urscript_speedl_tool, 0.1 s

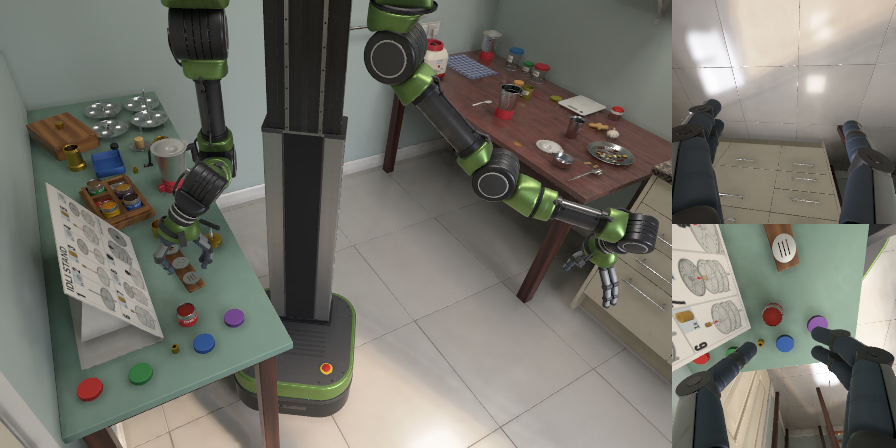R -308 813 757, 0 100 0, 90 0 43, 59, tips 0 -39 145, 12 37 147, -12 37 147. L 742 886 820, 13 99 -7, -37 11 92, 126, tips 0 75 145, 12 -74 147, -12 -74 147. Base. Camera 1012, 4 66 75, 100 -6 0

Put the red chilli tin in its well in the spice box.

speedl(in_tool([-0.015, -0.049, 0.173, 0.00, 0.00, 0.51]), a=5) # right
rq_move(136) # right
set_thumb([0.000, 0.000, 0.000]) # right
set_index([0.000, 0.000, 0.000]) # right
set_middle([0.000, 0.000, 0.000]) # right
speedl(in_tool([0.000, 0.000, 0.000, 0.00, 0.00, 0.00]), a=5) # left
rq_move(0) # left
set_thumb([0.000, 0.000, 0.000]) # left
set_index([0.000, 0.000, 0.000]) # left
set_middle([0.000, 0.000, 0.000]) # left
set_base([0.000, 0.000, 0.00])
